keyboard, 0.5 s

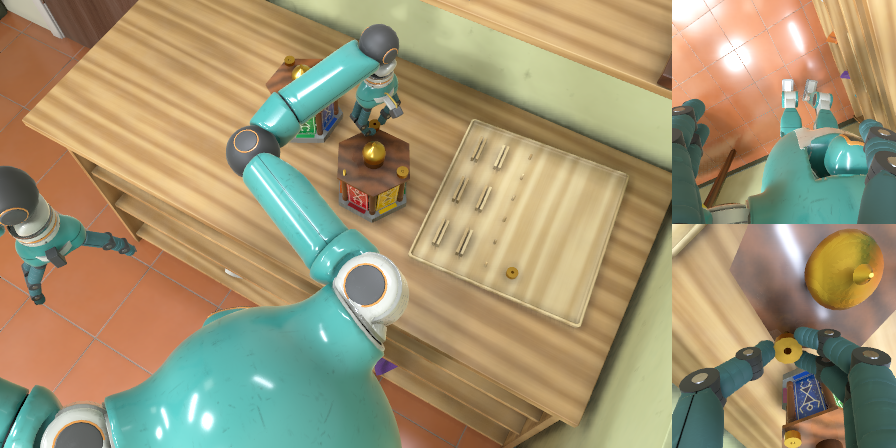R 49 1095 793, 0 100 0, -85 0 -53, 14, tips 0 -15 145, 12 17 146, -12 16 146. L -421 881 372, 0 100 0, 88 0 47, 126, tips 0 75 145, 12 -74 147, -12 -74 147. Base. Camera 1257, -3 89 45, 100 3 0

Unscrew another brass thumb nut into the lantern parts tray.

R> d2 r22 s2 x14
